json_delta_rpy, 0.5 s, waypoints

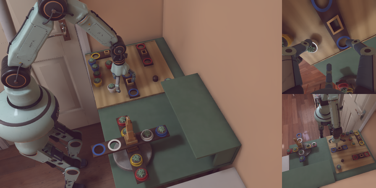R 436 85 86, 1 0 -100, 62 -78 1, 99, tips 0 -58 147, 50 29 147, -50 29 147. Base. Camera 473 -900 1130, 4 65 -76, 99 -11 -4

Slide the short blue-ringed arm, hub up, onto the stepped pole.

{"arm": {"position": {"x": -12.3, "y": 40.2, "z": -13.6}, "rotation": {"roll": 0.4, "pitch": 0.2, "yaw": 1.6}, "thumb": {"thumb_x": 0.0, "thumb_y": -0.6, "thumb_z": -0.2}, "index": {"index_x": 0.0, "index_y": 0.1, "index_z": -0.4}, "middle": {"middle_x": -0.2, "middle_y": 0.3, "middle_z": 0.0}}}
